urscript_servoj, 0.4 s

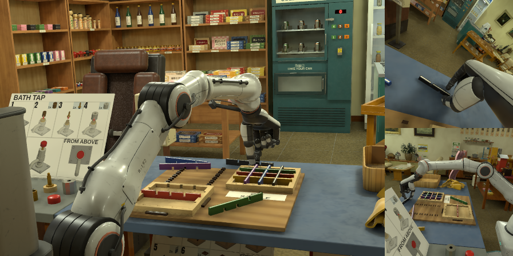R joints 4 46 51 -11 52 -17, 892 -26 28, 1 0 -100, 100 -2 1, 8, tips 21 45 177, 22 88 178, 9 62 106, -14 57 94, -30 56 85. Torso joints 320. Base. Camera -547 -558 464, 86 46 -21, 46 -89 -5
servoj([0.0656, 0.8087, 0.8975, -0.1983, 0.9084, -0.3001])
rq_move(240)
set_thumb([0.021, 0.045, 0.177])
set_index([0.022, 0.088, 0.178])
set_middle([0.009, 0.062, 0.106])
set_ring([-0.014, 0.057, 0.094])
set_little([-0.030, 0.056, 0.085])
set_torso([0.320])
set_base([0.000, 0.000, 0.0000])

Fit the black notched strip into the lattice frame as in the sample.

servoj([0.0650, 0.8089, 0.9091, -0.1937, 0.8931, -0.2948])
set_index([0.021, 0.088, 0.178])
set_middle([0.009, 0.061, 0.105])
